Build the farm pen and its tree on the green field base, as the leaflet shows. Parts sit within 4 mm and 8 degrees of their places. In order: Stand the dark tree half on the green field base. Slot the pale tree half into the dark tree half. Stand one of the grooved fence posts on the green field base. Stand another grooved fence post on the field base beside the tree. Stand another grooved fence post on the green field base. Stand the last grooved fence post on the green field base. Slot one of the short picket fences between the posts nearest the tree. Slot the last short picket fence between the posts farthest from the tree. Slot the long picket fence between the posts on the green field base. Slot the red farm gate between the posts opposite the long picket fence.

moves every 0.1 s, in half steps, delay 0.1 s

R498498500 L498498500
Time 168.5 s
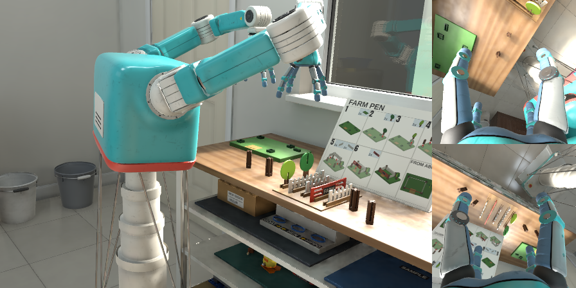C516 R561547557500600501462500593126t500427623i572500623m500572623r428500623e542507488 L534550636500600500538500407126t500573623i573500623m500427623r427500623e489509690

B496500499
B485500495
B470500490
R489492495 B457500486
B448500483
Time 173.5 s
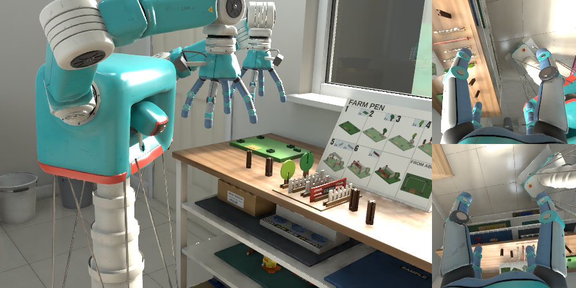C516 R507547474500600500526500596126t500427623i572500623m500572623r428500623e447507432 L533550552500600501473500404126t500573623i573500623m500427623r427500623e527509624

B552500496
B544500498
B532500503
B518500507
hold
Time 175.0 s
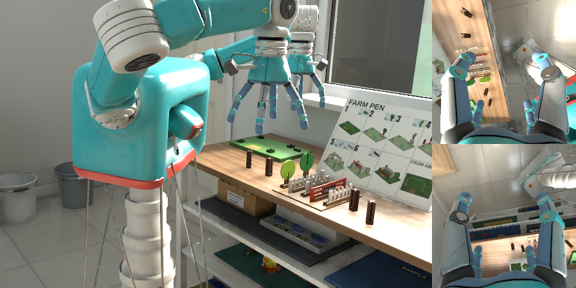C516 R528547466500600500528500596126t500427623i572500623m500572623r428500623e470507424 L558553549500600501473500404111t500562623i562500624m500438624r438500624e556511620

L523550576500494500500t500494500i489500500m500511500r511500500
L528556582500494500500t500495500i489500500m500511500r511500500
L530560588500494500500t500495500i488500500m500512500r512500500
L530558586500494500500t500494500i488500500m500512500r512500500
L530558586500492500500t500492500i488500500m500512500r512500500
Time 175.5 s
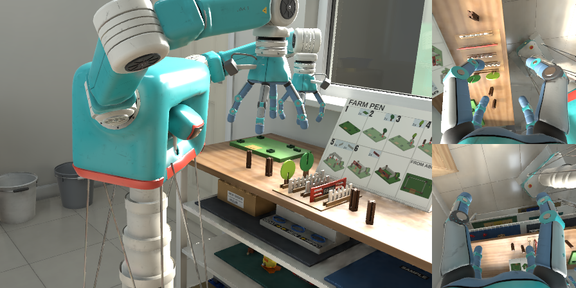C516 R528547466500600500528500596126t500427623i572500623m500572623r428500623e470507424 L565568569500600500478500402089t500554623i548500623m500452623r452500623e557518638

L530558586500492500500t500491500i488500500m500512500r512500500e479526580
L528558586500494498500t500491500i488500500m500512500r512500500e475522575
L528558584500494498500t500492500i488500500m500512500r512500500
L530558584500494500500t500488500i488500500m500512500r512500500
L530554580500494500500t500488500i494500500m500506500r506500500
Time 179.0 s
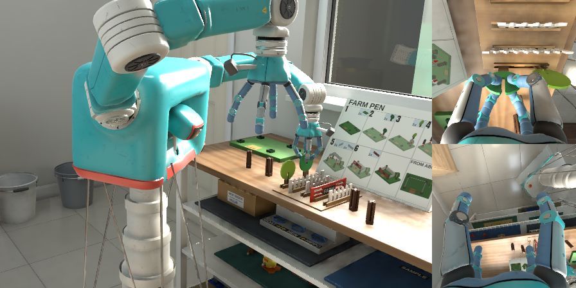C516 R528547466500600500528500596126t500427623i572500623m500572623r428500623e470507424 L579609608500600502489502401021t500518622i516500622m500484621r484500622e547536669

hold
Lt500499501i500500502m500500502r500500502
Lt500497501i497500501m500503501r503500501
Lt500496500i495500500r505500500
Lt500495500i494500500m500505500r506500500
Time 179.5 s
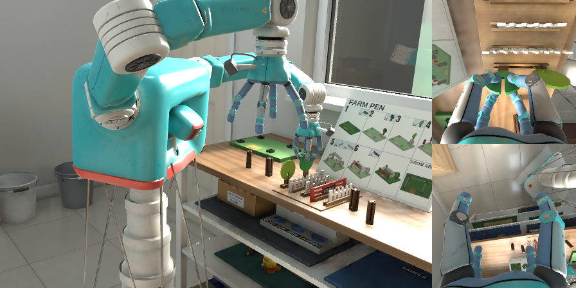C516 R528547466500600500528500596126t500427623i572500623m500572623r428500623e470507425 L579609608500600502489502401020t500517623i516500623m500484623r484500623e547536669

Lt500495500i494500500m500505500r506500500
Lt500496500i494500500m500505500r506500500
Lt500495500i494500500m500505500r506500500
Lt500499500i497500499m500502499r503500499
Lt500493496i488500493m500511494r512500493
Lt500488492i480500486m500520487r520500486
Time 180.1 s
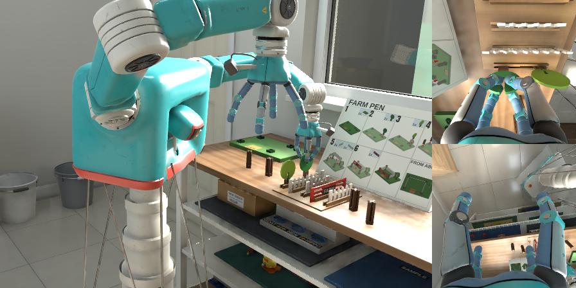C516 R528547466500600500528500596126t500427623i572500623m500572623r428500623e470507425 L579609608500600502489502401008t500511623i510500624m500490623r491500624e547536669

Lt500484489i475500482m500524483r524500482
Li477500483m500522484
Lt500487491m500521485r522500484
Lt500487492
Li477500484
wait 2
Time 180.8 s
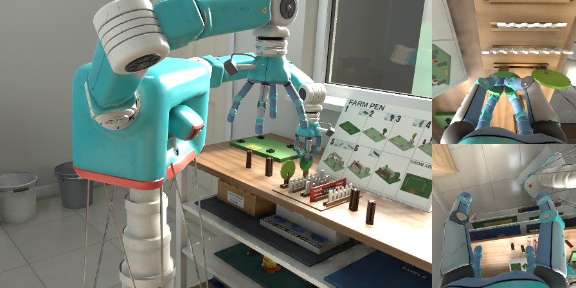C516 R528547466500600500528500596126t500427623i572500623m500572623r428500623e470507425 L579609608500600502489501401005t500509622i509500623m500491622r492500622e547536669

L498486502
L498474502
L499464508500496500500
L498460520500490500500
L494466543500478500500
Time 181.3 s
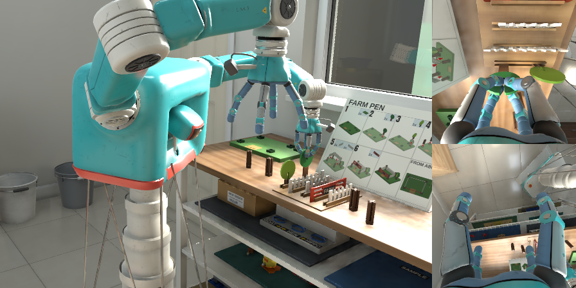C516 R528547466500600500528500596126t500427623i572500623m500572623r428500623e470507425 L579605608500600501490501401005t500509622i509500623m500491622r492500622e546535670

L490476567500464502500
L488482586500454502500
L487480594500450500500
L487480598502448500500
L489482599502446500500
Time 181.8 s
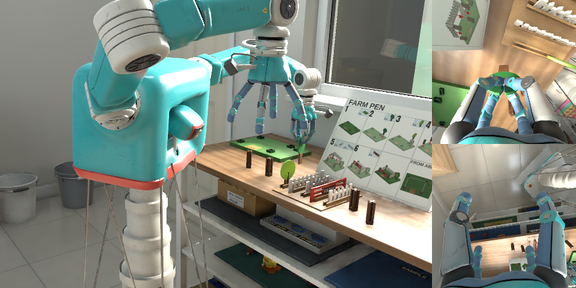C516 R528547466500600500528500596126t500427623i572500623m500572623r428500623e470507425 L576598627499600501524501403005t500509622i509500623m500491622r492500622e533529682

L491482599500446500500
L492484601500446500500
L499488599502446500500
L509494598502446500500
L519498599500446500500
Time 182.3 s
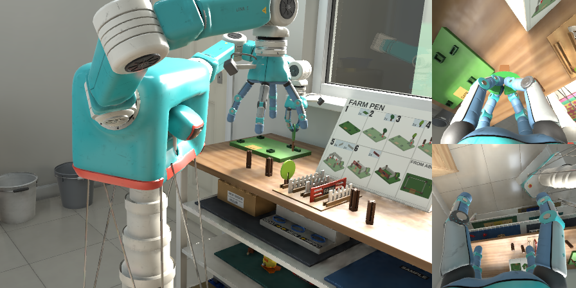C516 R528547466500600500528500596126t500427623i572500623m500572623r428500623e470507424 L574594657498600501572502431005t500509621i509500623m500491622r492500622e514524692

L525502596500446500500
L531504592502446500500
L534506583502450500500
L531506569502458500500
L525506554502468500500
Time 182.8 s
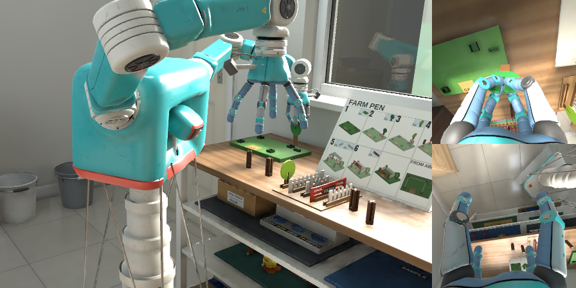C516 R528547466501600500528500596126t500427623i572500623m500572623r428500623e470507424 L581595679498600501595502470005t500509621i509500623m500491622r492500622e513524692

L518504537502478500500
L510500521500488500500
L505498510500494500500
hold
hold
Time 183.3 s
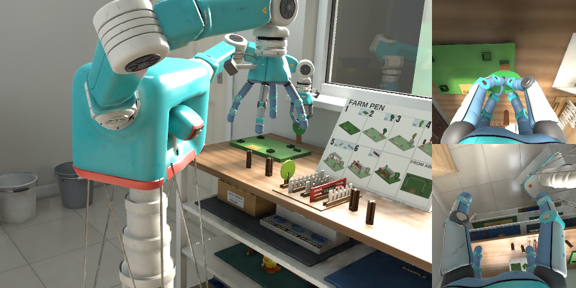C516 R528547466500600500528500596126t500427623i572500623m500572623r428500623e470507425 L585597688497600501599503488005t500509621i509500623m500491622r492500622e517527691

hold
hold
hold
hold
L498508498
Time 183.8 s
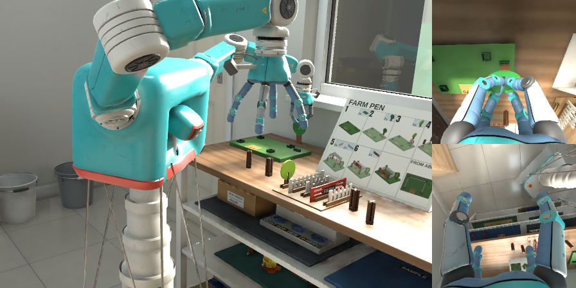C516 R528547466500600500528500596126t500427623i572500623m500572623r428500623e470507425 L585597688497600501599503488005t500509621i509500623m500491622r492500622e517527691

L496516496502502502500t500488493i476500483m501520487e508500497
L496520496504502504500e510498495
L498516498504502502500
hold
L496502500
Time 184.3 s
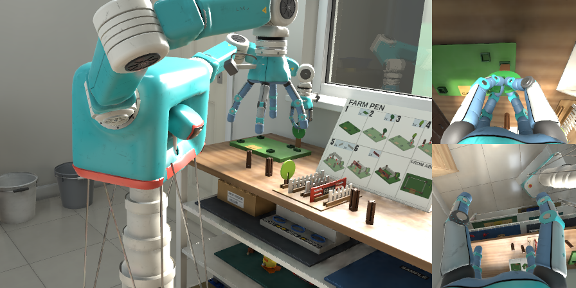C516 R528547466500600500528500596126t500427623i572500623m500572623r428500623e470507424 L585601688496600503599505487005t500509622i509500623m500491622r492500622e518527690

hold
hold
hold
Lm501520487
Lm501520487
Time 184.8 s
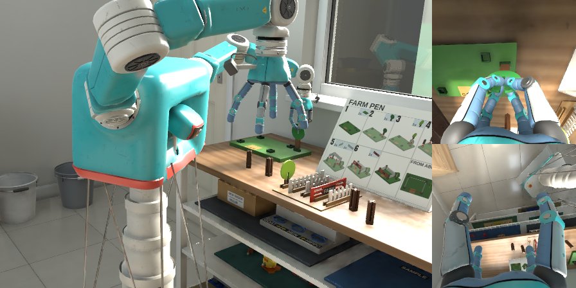C516 R528547466500600500528500596126t500427623i572500623m500572623r428500623e470507424 L585602688496600503599504487005t500509622i509500623m500491622r492500622e518527691

Lm501520487r522500485
Lm501520487
Lm501520487
Lm501520487
L500502500m501520487
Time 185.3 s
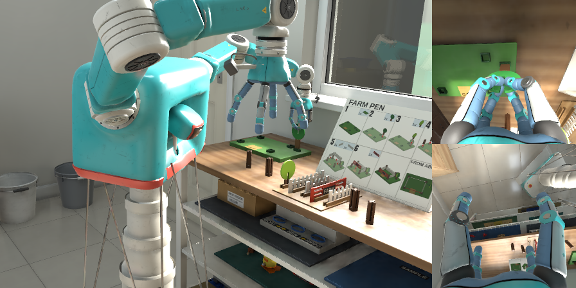C516 R528547466500600500528500596126t500427623i572500623m500572623r428500623e470507424 L585601688496600503599504487005t500509622i509500623m500491622r492500622e518527691

L498506500500500502500m501520487
L498510500m501520487
L500510500i476500482m501520487
L500510500m501520487
L498508500m501520487
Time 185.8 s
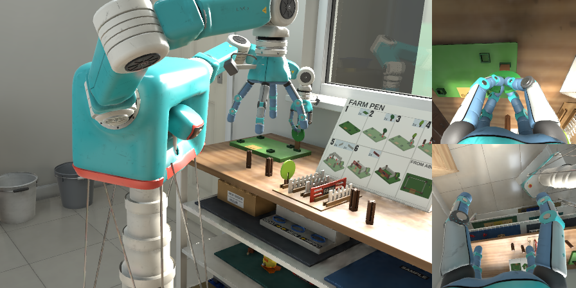C516 R528547466500600500528500596126t500427623i572500623m500572623r428500623e470507424 L585604687495600503599505487005t500509622i509500623m500491622r492500622e519527690

Lm501520487
L498502502m501520487
L498502502m502520487
Lm502520487
Lm502520487
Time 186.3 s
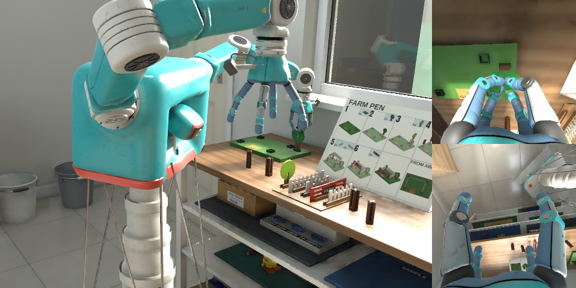C516 R528547466501600500528500596126t500427623i572500623m500572623r428500623e470507424 L585605687495600504599505487005t500509622i509500623m500491622r492500622e519528690

Lm502520487
Lm502520487
Lm502520487
Lt500491495i481500488m501516491r517500490
Lt500497498i493500496m500506497r506500497
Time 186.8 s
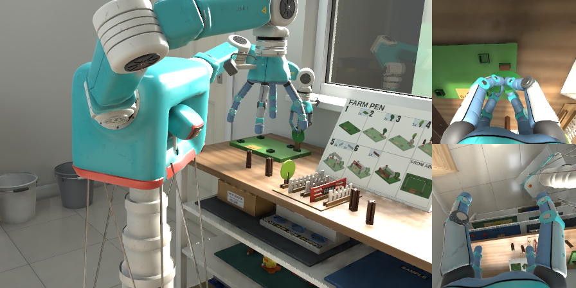C516 R528547466500600500528500596126t500427623i572500623m500572623r428500623e470507424 L585605687495600504599505487005t500509622i509500623m500491622r492500622e519528690

Lt500501500i501500500m500499500r499500500
Lt500502500i502500500m500498500r498500500
Lt500503500i503500500m500497500r497500500
Lt500504500i504500500m500496500r496500500
Lt500507501i508500500m500493500r492500500
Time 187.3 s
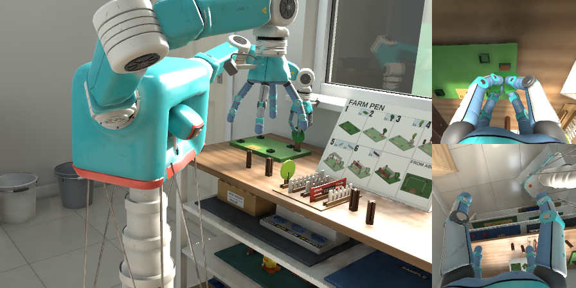C516 R528547466500600500528500596126t500427623i572500623m500572623r428500623e470507424 L585605687495600503599505487010t500512622i511500623m500488622r489500623e519528690

Lt500508501i508500500m500492500r492500500
Lt500504501i505500500m500495501r495500500
hold
L498496500t500499500
L500486500
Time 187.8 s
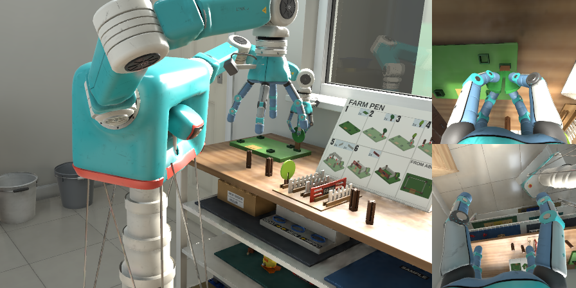C516 R528547466500600500528500596126t500427623i572500623m500572623r428500623e470507424 L585605688495600503599505487025t500519623i519500623m500481623r482500623e519528690

L500474500
L500458498
L499452492500502498500t500505500i505500500m500496500r495500500
L494462476502510498500m500495500
L486478459502518496500m500496500
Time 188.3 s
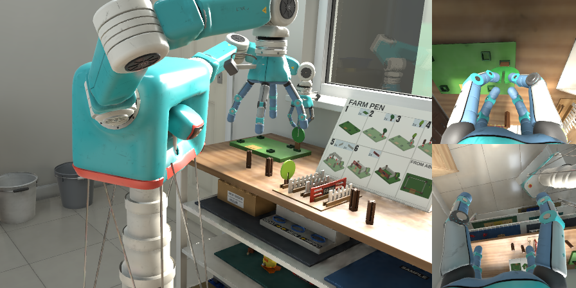C516 R528547466500600500528500596126t500427623i572500623m500572623r428500623e470507424 L585598687496600503599505486026t500520623i519500623m500480623r481500623e518526691

L480492436503530494500
L472500416505538491500
L469502407507544491500
L467502403509546491500
L467502403511544491500
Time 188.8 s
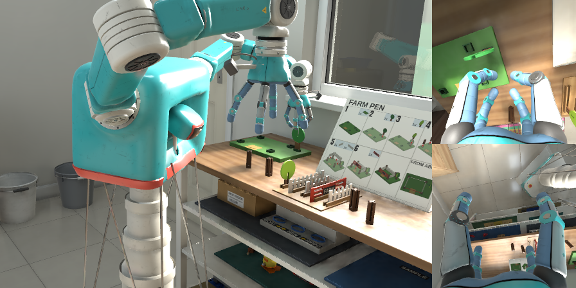C516 R528547466500600500528500596126t500427623i572500623m500572623r428500623e470507424 L579596666505599509589500454034t500524623i524500623m500477623r477500623e514524691

L467502403511544493500
L468502401512544495500
L468502401512544495500
L467502403514544495500e555510471
L467502403516544495500
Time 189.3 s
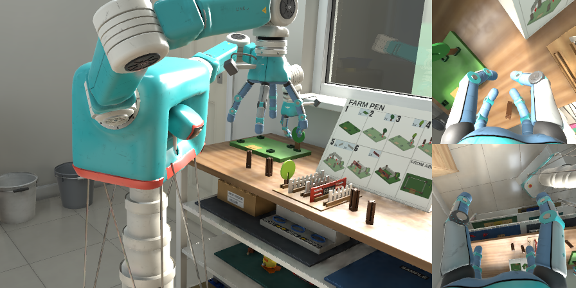C516 R528547466500600500528500596126t500427623i572500623m500572623r428500623e470507424 L572597642515598516566502425034t500524623i524500623m500477623r477500623e521526689

L469500403518544496500
L467502403518544498500
L469502405518542498500
L467502405518542498500e581518406
L467502407520540498500e576514394
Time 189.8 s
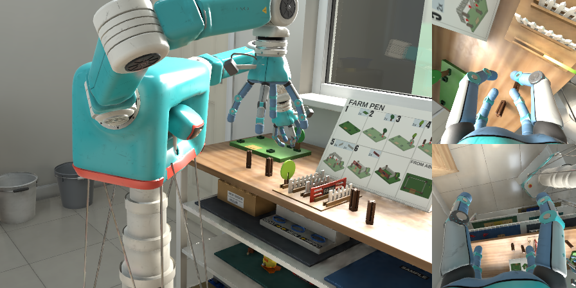C516 R528547466500600500528500596126t500427623i572500623m500572623r428500623e470507424 L564598615526594523530515406034t500524623i524500623m500477623r477500623e543531673

L472502412520538498500
L475502426516532498500
L478500442514524499500
L484500461510516501500
L492500477506510501500
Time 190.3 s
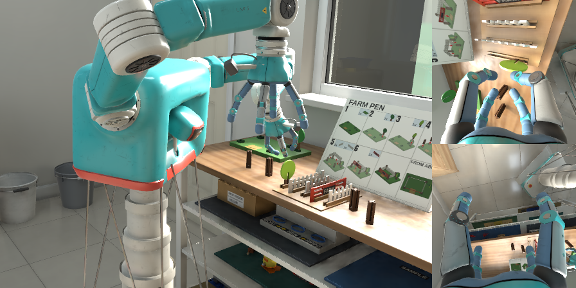C516 R528546466501600500528500596126t500427623i572500623m500572623r428500623e470507425 L557599592536588529498532405034t500524623i524500623m500477623r477500623e559535643

L497498490
L498498498
hold
hold
hold
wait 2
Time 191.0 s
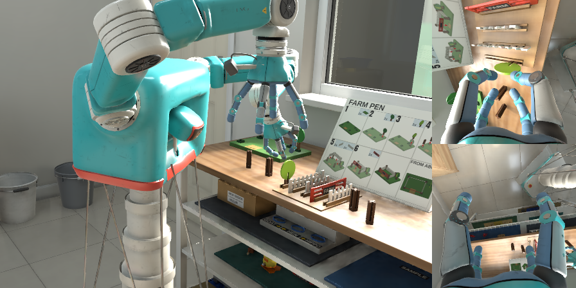C516 R528547466500600500528500596126t500427623i572500623m500572623r428500623e470507425 L557599590537588530495533406034t500524623i524500623m500477623r477500623e560535641

L500506498
L502516498502500500500t500496500i496500500m500504500r503500500
L502528498t500497499i496500499m500505498r504500499
L502534498502500500500t500492497i488500496m500513495r512500496
L500536498t500499499i498500499m500503499r502500499
L498534500t500494498i491500497m500509497r508500497
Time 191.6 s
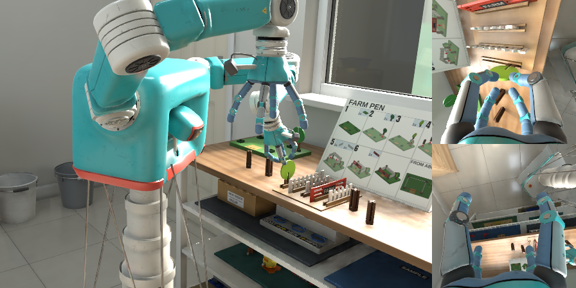C516 R528547466500600500528500596126t500427623i572500623m500572623r428500623e470507425 L557606590536588531495535406021t500518621i517500621m500484621r483500621e561541639

L498526500t500502502i504500502m500495502r496500502
L498516502t500498500i496500499m500504499r504500499
L498506500t500503502i505500503m500494503r495500503
hold
Li504500502r496500502
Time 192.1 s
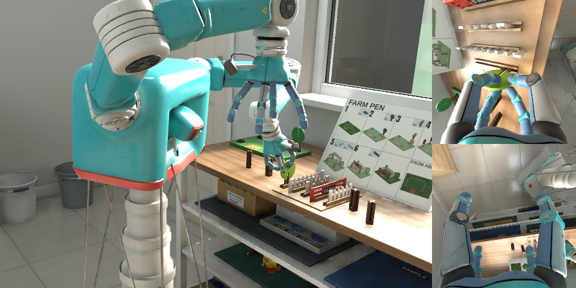C516 R528547466500600500528500596126t500427623i572500623m500572623r428500623e470507425 L557612590537588531495535406019t500518622i515500621m500485621r485500621e561544638

Lt500497501i497500501m500503501r503500501
Lt500495500i495500500r505500500
Lt500495500i494500500m500506500r505500500
Lt500494500i494500500m500506500r506500500
Lt500495500i494500500m500506500r506500500
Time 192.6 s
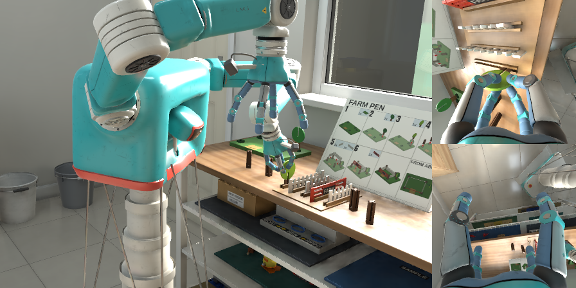C516 R528547466500600500528500596126t500427623i572500623m500572623r428500623e470507425 L557612590537588531495535406014t500514623i514500624m500486624r486500624e561544638

Lt500495500i494500500m500506500r506500500
Lt500495499r506500499
Lt500494496i490500494m500510494r510500494
Lt500488492i481500487m500519487r518500488
Lt500484489i475500481m500525481r524500482
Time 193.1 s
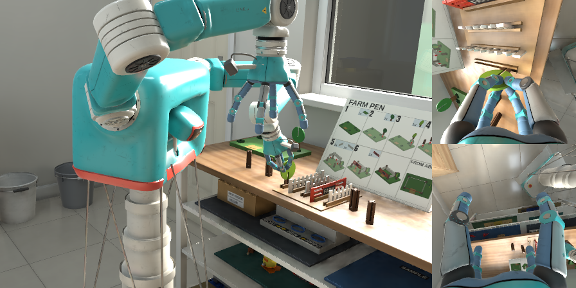C516 R528547466500600500528500596126t500427623i572500623m500572623r428500623e470507425 L557612590537588531495535406006t500510623i510500623m500491623r490500623e561544638

Li477500483m500523483r523500484
Li477500484m500522484r522500485
Lt500486491
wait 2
L500486500
L500470502
L501446506
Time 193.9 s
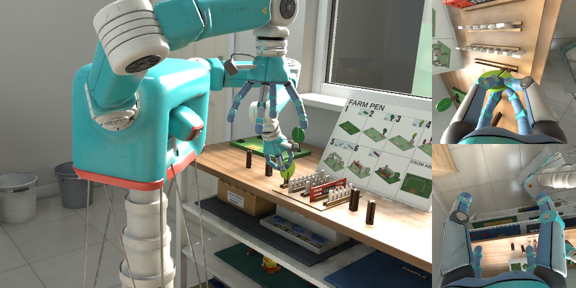C516 R528547466500600500528500596126t500427623i572500623m500572623r428500623e470507425 L557610590537588531495535406005t500509622i509500623m500491623r491500622e561542639

Re500500498 L501430514e490434519
L507432535e480420538
L513442557
L518460581
L523474594
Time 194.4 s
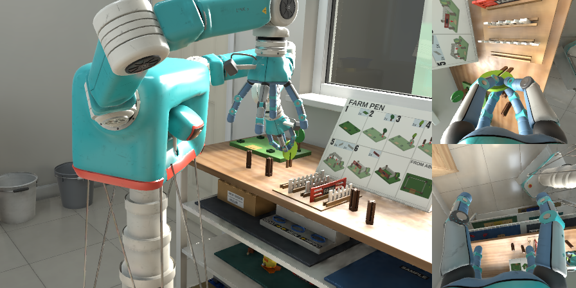C516 R528547466500600500528500596126t500427623i572500623m500572623r428500623e470507424 L560595599537588531495535406005t500509622i509500623m500491623r491500622e554527654

L526480600
L526480602
L526480602
L524480602500498500500
L526480602
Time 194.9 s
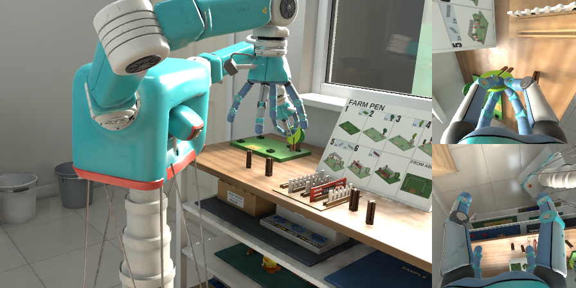C516 R528547466500600500528500596126t500427623i572500623m500572623r428500623e470507424 L566590627536588531495534406005t500509622i509500623m500491623r491500622e531524681

L526480602
L526480602500500498500
L526480602
L526480602
L526480600500498500500
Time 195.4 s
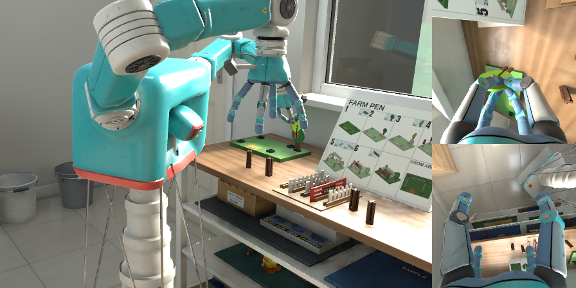C516 R528547466500600500528500596126t500427623i572500623m500572623r428500623e470507424 L572586652536588530496534406005t500509622i509500623m500491623r491500622e511521692

L523482598
L523482594
L520484580
L516486565
L510490543
